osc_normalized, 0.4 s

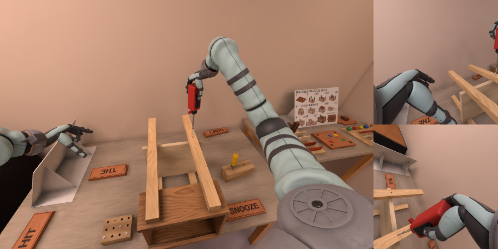R 533 -365 1262, 0 1 -100, 99 16 0, 37, tips 13 16 104, 18 65 105, 3 66 105. L 548 46 1188, -6 -60 -79, -95 29 -15, 60, tips 13 10 103, 13 -88 104, 5 -36 62. Base. Head -31 35. Camera 80 -47 1524, 68 -42 -60, -52 -85 1

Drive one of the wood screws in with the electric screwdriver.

[-0.005, 0.004, -0.018, 0.000, 0.000, 0.000, 0.46, 0.000, 0.000, 0.000, 0.000, 0.000, 0.000, 0.000, 0.000, 0.000, 0.000, 0.000, 0.000, 0.000, 0.000, 0.000, -0.49, 0.000, 0.000, 0.000, 0.000, 0.000, 0.000, 0.000, 0.000, 0.000, 0.000, 0.000, 0.000, 0.000, 0.000]
